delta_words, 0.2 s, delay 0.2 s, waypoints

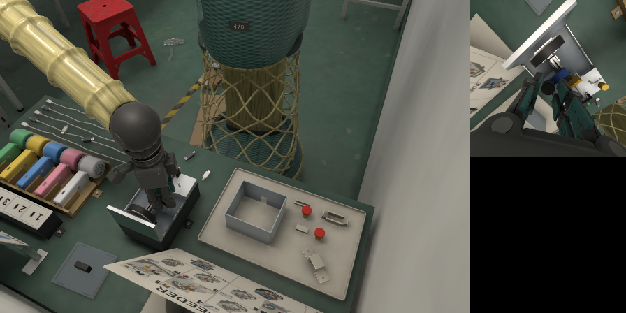R -190 671 406, 0 100 0, -15 0 99, 29. Base. Camera 815, -3 79 61, 100 4 0

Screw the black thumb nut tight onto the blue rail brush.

R right 1 down 1 ccw 48 close 1 B500500500
